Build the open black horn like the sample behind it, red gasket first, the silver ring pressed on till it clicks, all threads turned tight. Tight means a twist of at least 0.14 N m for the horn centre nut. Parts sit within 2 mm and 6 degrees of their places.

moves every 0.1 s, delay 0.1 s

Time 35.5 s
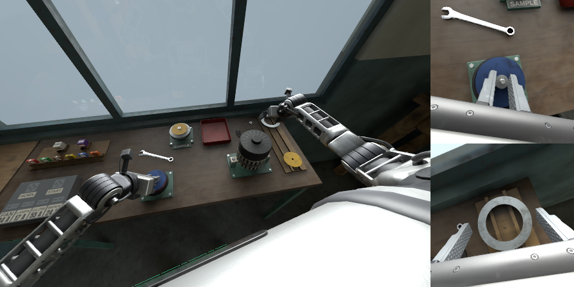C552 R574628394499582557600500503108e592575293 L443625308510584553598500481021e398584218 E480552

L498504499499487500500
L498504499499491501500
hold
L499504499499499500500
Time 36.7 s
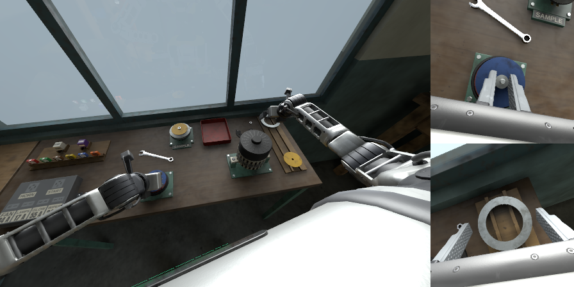C552 R574628394499582558600500503108e592575293 L443626308491584553598499518021e391574233 E480552

L497503498499486501500e503493519
L498503498499485500500e506499515
L500500501501485500500
L500500500500487500500e508503510
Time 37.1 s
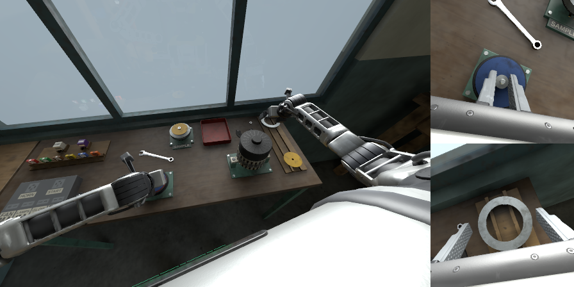C552 R574628394499582557600500503108e593575292 L442626307480585549592500538021e392570242 E480552

L500499500500492500500
L500499500
hold
hold
L500500500500502500500
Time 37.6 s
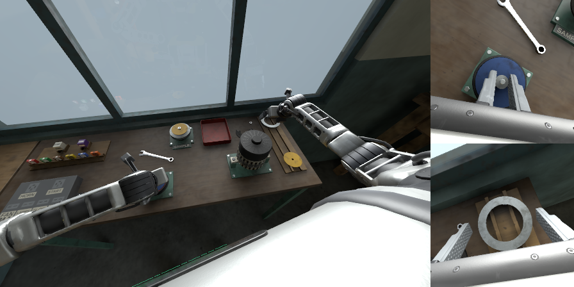C552 R574628394499582557600500503108e592575292 L442627307475585547589501546020e394571245 E480552

L500501500500505500500
L500503500
L500504500500502500521
hold
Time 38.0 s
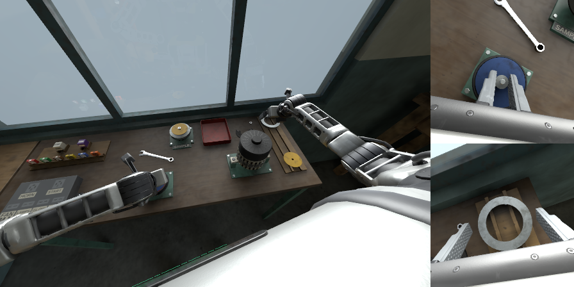C552 R574628394499582557600500503108e592575293 L442627307477585548591501542020e393571244 E480552

hold
hold
hold
hold
R500506503 L500488500e497494504
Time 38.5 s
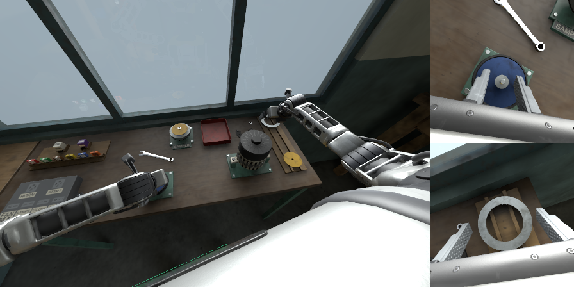C552 R574628394499582557600500503108e592575293 L442628307478585548591501541042e393571244 E480552

R501512505 L498476499500499500500e493489504
R501515504 L486470495500497500500
R500513502500501500500 L471471491501495500500
R499508500 L458479487501494500500
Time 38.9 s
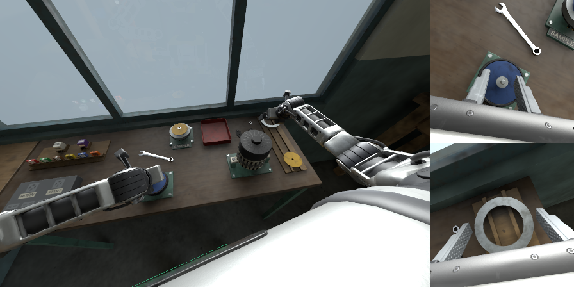C552 R575632395498582557600500503108e590576294 L439619306477585548590500543041e390567244 E480552

R500502500500500500500 L450488485501493501500
L448493483501492501500
L447493483501491501500
L447493483501491501500e484472463
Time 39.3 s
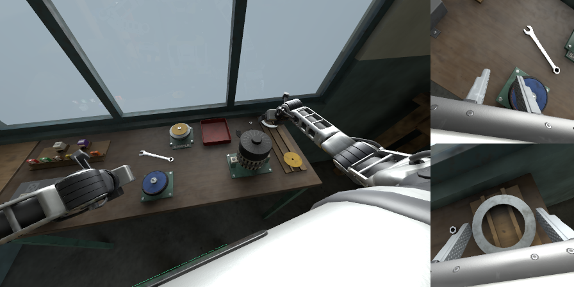C552 R575634395499582557600500502108e589576294 L419613300471584547585500552041e380558229 E480552

L448494483501492501500
L448493483502492501500
L447493483501491501500
L447493483501491502500
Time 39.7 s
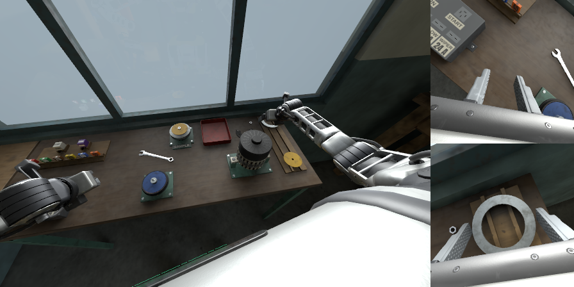C552 R575634395499582557600500502108e589576294 L397610293465582544578500563041e374546213 E480552

L450494484501492501500
L460495487501494501500
L472496490501496501500
L485498495
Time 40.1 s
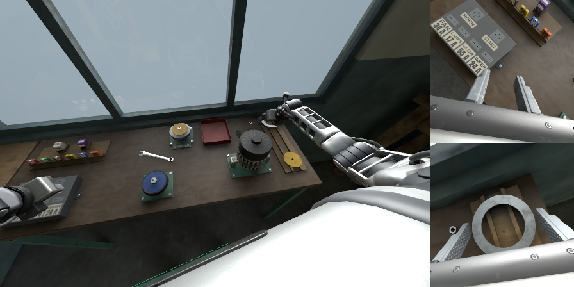C552 R575634395499582557600500502108e589576294 L376607286458581541570500571041e374537201 E480552

L495499499500499500500
hold
hold
L500500500
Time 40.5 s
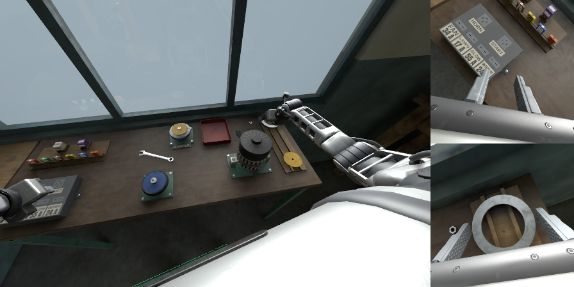C552 R575634395499582557600500502108e589576294 L372606285457581540569500573041e374535199 E480552

R500500500500500500460
R500500500500500500460
R500500500500500500460
R500500500500500500490
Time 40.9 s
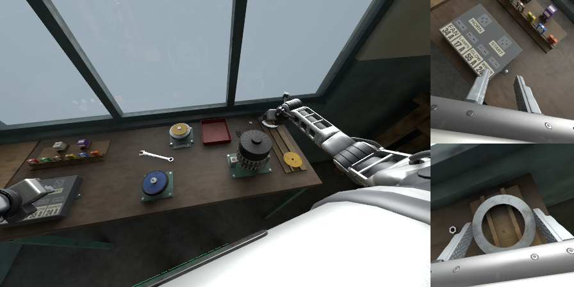C552 R575634395499582557600500502099e589576294 L372606285457581540569500573041e374535199 E480552

R500498500500500500490
R500488500500500500490
R499475499
R493462497500498500500
R484456494500495500500e511492498
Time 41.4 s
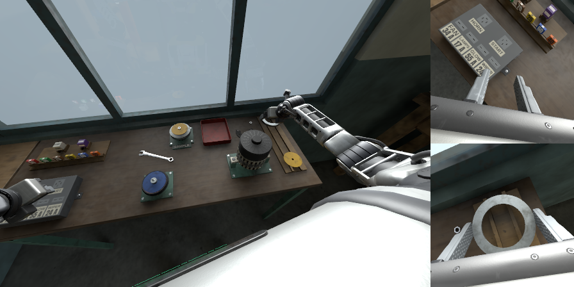C552 R574629395499582557600500502099e591575294 L372606285457581540569500573041e374535199 E480552

R471461488500492500500
R459471483500489500500
R452477481500487500500
R450479480500486500500
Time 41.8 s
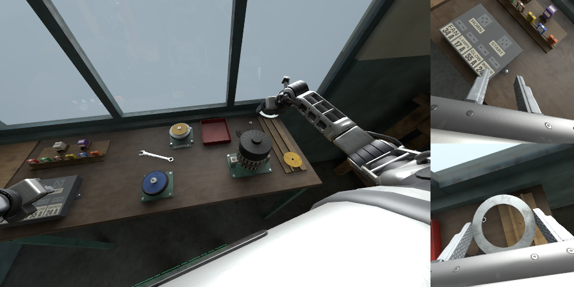C552 R563613390493582557599500513099e595572293 L372606285457581540569500573041e374535199 E480552

R450480479500486501500
R450480479499486501500
R450480479499486500500
R451481479500486500500
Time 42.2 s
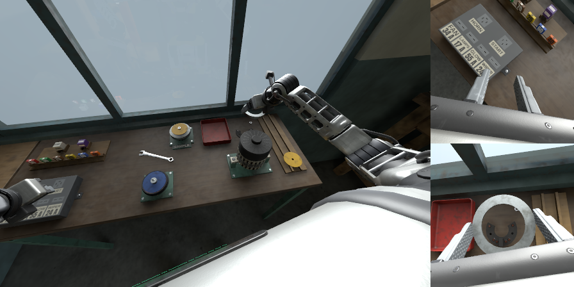C552 R541604381481582554594500533099e593572294 L372606285457581540569500573041e374535199 E480552

R451484477500486500500
R450487475500485501500
R450491472500485501500
R452496470500485500500
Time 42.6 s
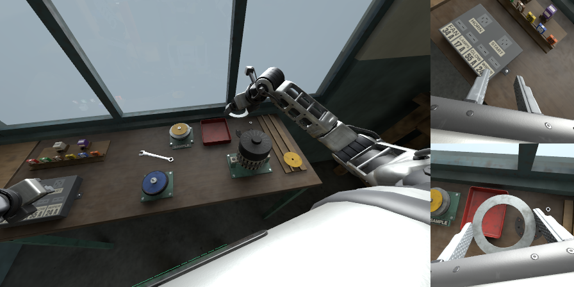C552 R522597373472582550587500550099e587574298 L372606285457581540569500573041e374535199 E480552

R452498469500485500500e478510505
R452500468500485500500
R452500468500485500500
R453501467500485500500
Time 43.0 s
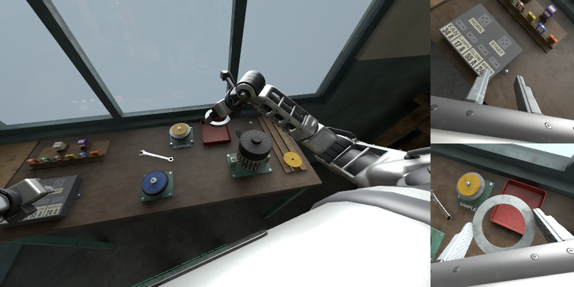C552 R499596358460582541571500570099e578577301 L372606285457581540569500573041e374535199 E480552

R455505466499485500500
R456509465499485501500
R458513464500486501500
R460515463500486500500
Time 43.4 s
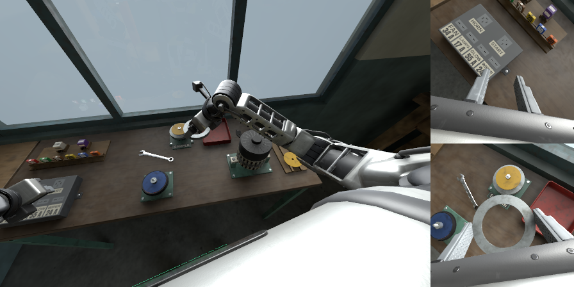C552 R481597345453582532556500583099e568580302 L372606285457581540569500573041e374535199 E480552

R461517462500486500500
R462518462500486500500
R462519461500486500500e475510490
R463518462500486501500e474510490
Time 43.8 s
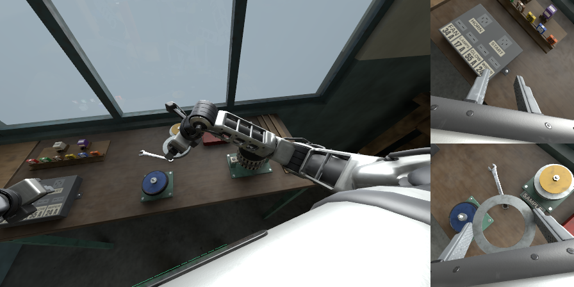C552 R462605327447582520535500594099e557584301 L372606285457581540569500573041e374535199 E480552

R463518462500486501500e473507491
R464519464500487500500
R472520472500490500500
R482521481499493500500
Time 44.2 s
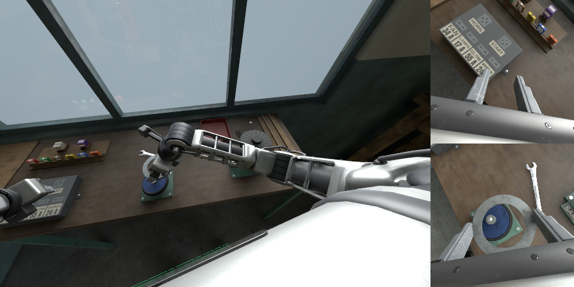C552 R445613311443582509515500599099e545587297 L372606285457581540569500573041e374535199 E480552

R492522490
R497520497
R500513500
hold
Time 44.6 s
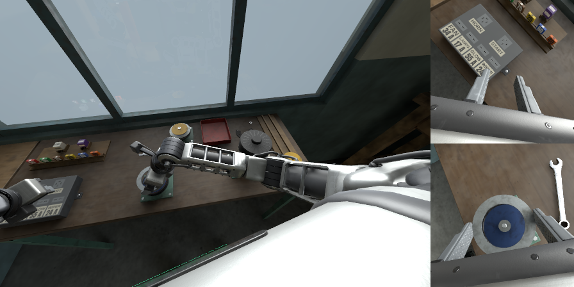C552 R440622306443582505509500600099e542589294 L372606285457581540569500573041e374535199 E480552

hold
hold
hold
R501504500
R501509500
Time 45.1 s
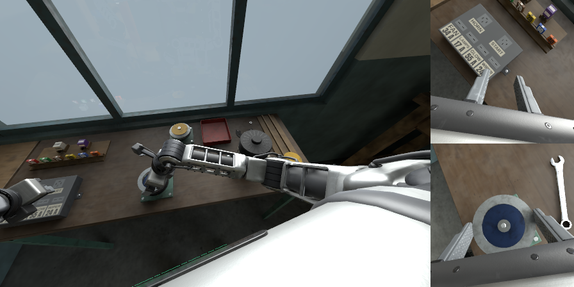C552 R440624306443582505509500600099e542589293 L372606285457581540569500573041e374535199 E480552

R501510500
R500508500
R500507500
R500506500
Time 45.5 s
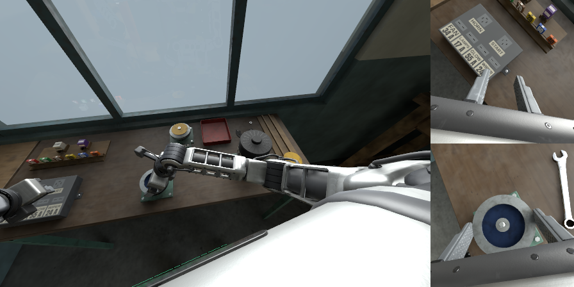C552 R440628306443582505509501600099e543590292 L372606285457581540569500573041e374535199 E480552

R500504500
hold
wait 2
R500501500500500500511
hold
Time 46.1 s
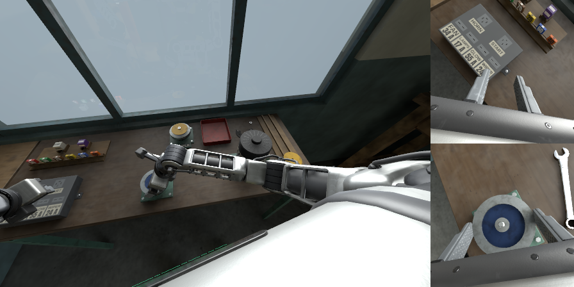C552 R440629306443582505509500600099e543590292 L372606285457581540569500573041e374535199 E480552

hold
hold
R500499500
R500495500
R500491500
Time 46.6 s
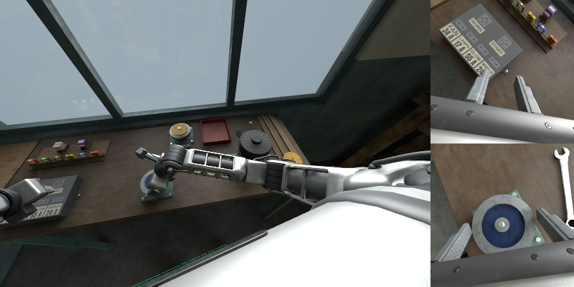C552 R440629306443582505509500600110e543590292 L372606285457581540569500573041e374535199 E480552

R499489501
R499490501
R499493500
hold
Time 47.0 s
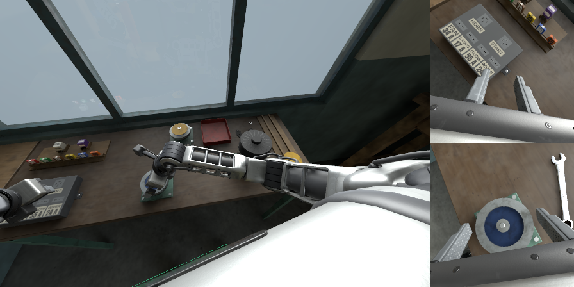C552 R440625306443582505509500600110e543589293 L372606285457581540569500573041e374535199 E480552

hold
R500500500500500500466
hold
hold
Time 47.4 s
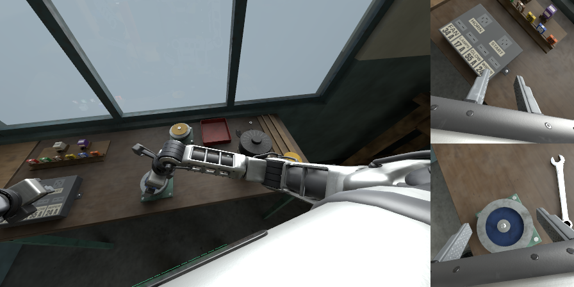C552 R440624306443582505509500600098e542589293 L372606285457581540569500573041e374535199 E480552

hold
R500501500
R500505500
R500510500
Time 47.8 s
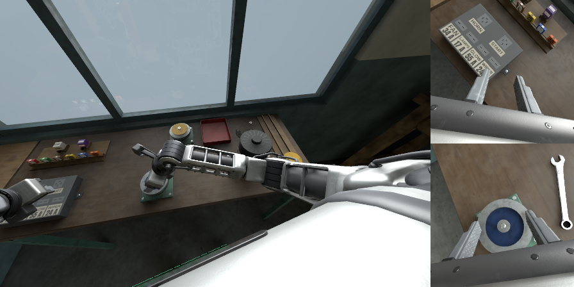C552 R440625306443582505509500600076e542589293 L372606285457581540569500573041e374535199 E480552

R500513500
R501515500
R501520500
R502525500
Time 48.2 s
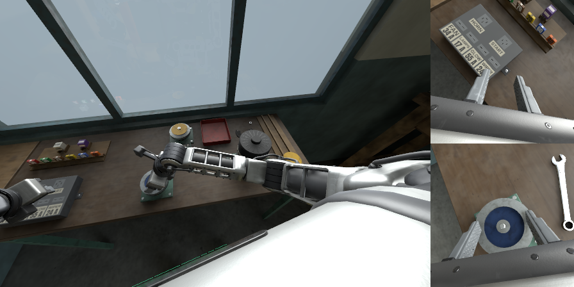C552 R439626306441581505509500600076e542590293 L372606285457581541569500573041e373535200 E480552

R502525500
hold
R501525500
hold
R501523500
R501513500
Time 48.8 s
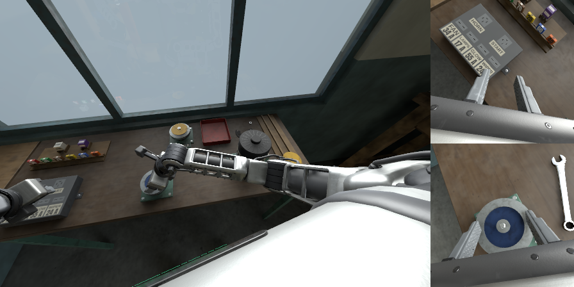C552 R439627306440580505509500600076e543590293 L371606285457581541569500573041e373535200 E480552

R502499501
R505478502500501497500
R511459504500504499500
R526459509500509500500e516497506
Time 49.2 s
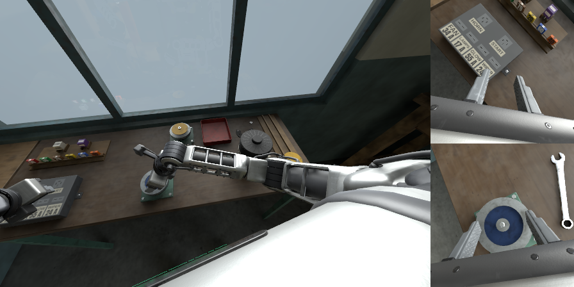C552 R441623306443582505509500600076e544589294 L372606285457581540569500573041e374535199 E480552

R540471515499513499500e528500501
R548479518499515499500
R550481518499516499500
R550482518499517499500
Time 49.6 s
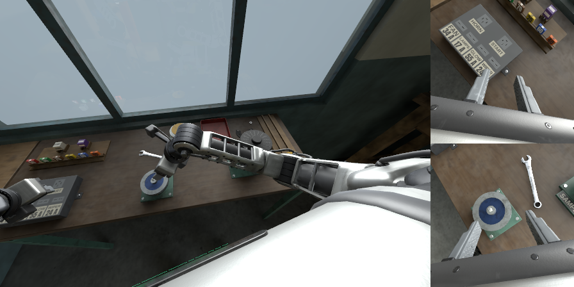C552 R456609312445582514526501597076e554588295 L372606285457581541569500573041e374535199 E480552

R550482518499517499500
R550482519500516499500
R551482519500516499500
R551482518499516499500
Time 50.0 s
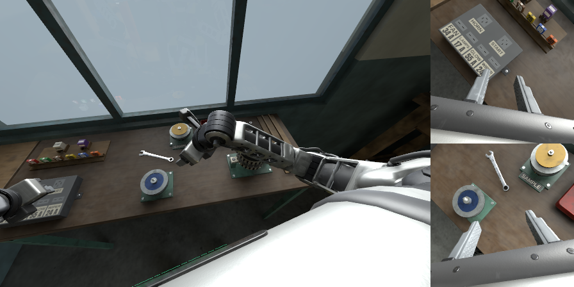C552 R478601319451583527549501587076e569586295 L372606285457581540569500573041e374535199 E480552

R551483517499516499500
R552486517499516499500e536488490
R553488517500515499500
R554492516500514499500
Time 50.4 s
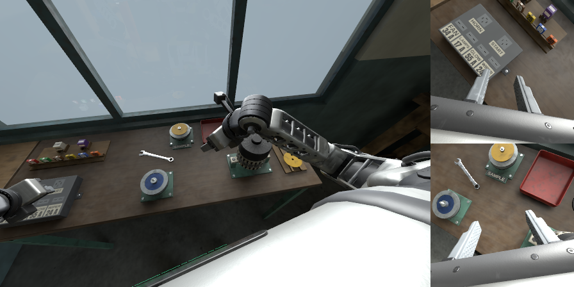C552 R500593327459584536568502573076e585581292 L372606285457581540569500573041e374535199 E480552

R554495516499513499500
R555498515499512500500
R555499513500512500500e542469471
R554500510500511499500e536469469
